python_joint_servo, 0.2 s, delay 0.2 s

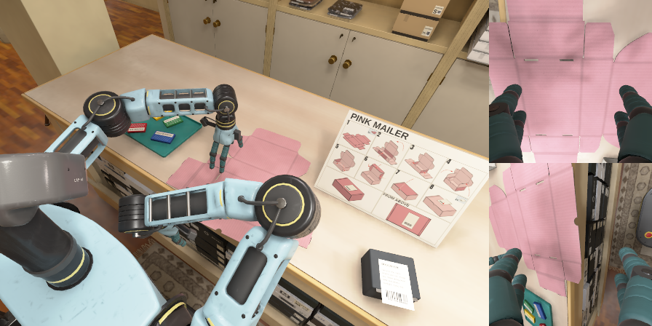R joints 123 9 -96 135 -94 85 127, 304 11 1046, 53 0 -85, -85 0 -53, 112, tips 19 -66 131, 19 66 131, -19 66 131, -19 -66 131. L joints 106 14 -105 63 -71 88 53, 564 76 1038, -1 0 -100, 99 12 -1, 112, tips 19 66 131, 19 -66 131, -19 -66 131, -19 66 131. Torso joints 701. Base. Camera 78 -310 1701, 55 36 -75, 56 -83 2
right.servo_j([2.142, 0.151, -1.676, 2.356, -1.635, 1.491, 2.209])
right.gripper.move(0.112)
right.move_thumb(0.019, -0.066, 0.131)
right.move_index(0.019, 0.066, 0.131)
right.move_middle(-0.019, 0.066, 0.131)
right.move_ring(-0.019, -0.066, 0.131)
left.servo_j([1.851, 0.252, -1.825, 1.108, -1.246, 1.537, 0.931])
left.gripper.move(0.112)
left.move_thumb(0.019, 0.066, 0.131)
left.move_index(0.019, -0.066, 0.131)
left.move_middle(-0.019, -0.066, 0.131)
left.move_ring(-0.019, 0.066, 0.131)
torso.move(0.701)
base.move(0.000, 0.000, 0.000)

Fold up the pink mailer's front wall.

right.servo_j([2.142, 0.152, -1.676, 2.360, -1.635, 1.491, 2.210])
left.servo_j([1.851, 0.255, -1.827, 1.112, -1.246, 1.534, 0.933])
torso.move(0.659)
